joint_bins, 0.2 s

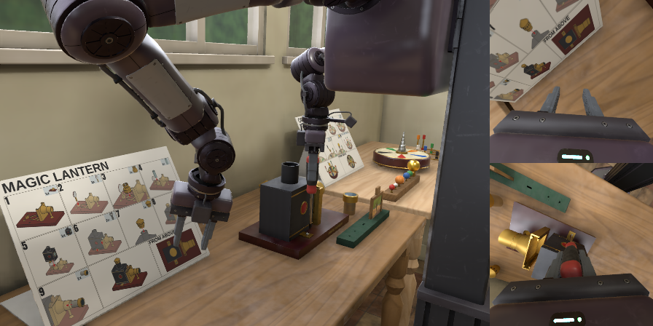R joints 69 56 -102 130 -75 -28 133, 284 -186 1000, 1 -1 -100, -48 88 -1, 29. L joints 63 60 -112 121 -37 -46 -94, 350 200 933, 31 -2 -95, -67 -71 -21, 44. Torso joints 920. Base. Camera -179 750 1292, 57 -78 -25, -81 -59 2

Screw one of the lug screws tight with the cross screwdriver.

130 129 125 131 132 128 82 0 128 128 128 128 128 128 128 103 129 128 128 128
